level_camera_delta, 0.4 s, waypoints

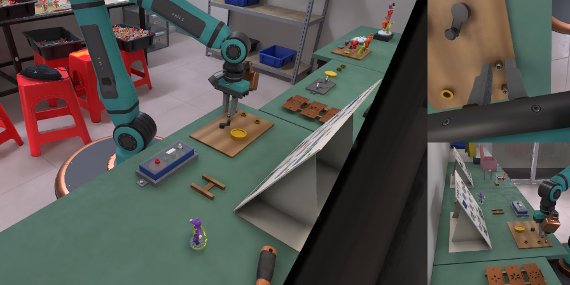R 89 537 976, 0 100 0, -79 0 61, 20. Camera 570, 4 57 82, 100 -6 0

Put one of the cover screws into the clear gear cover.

R501502500500499500480
